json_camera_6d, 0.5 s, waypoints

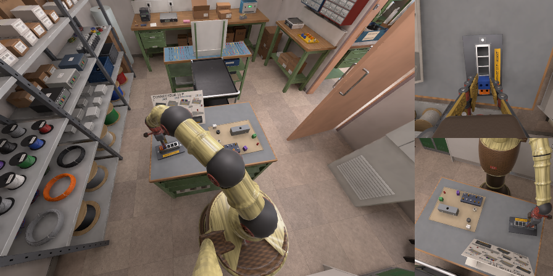R -329 49 1063, 0 54 84, 35 79 -50, 29. Base. Camera 1027, 1 -53 -85
{"arm": {"position": [-0.329, 0.049, 1.063], "rotation": [0.937, -0.296, 0.186, 0.350, 0.790, -0.504], "gripper": 0.029}, "base": [0.000, 0.000, 0.000]}

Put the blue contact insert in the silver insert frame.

{"arm": {"position": [-0.329, 0.060, 1.080], "rotation": [0.937, -0.297, 0.185, 0.350, 0.788, -0.506], "gripper": 0.039}, "base": [0.000, 0.000, 0.000]}
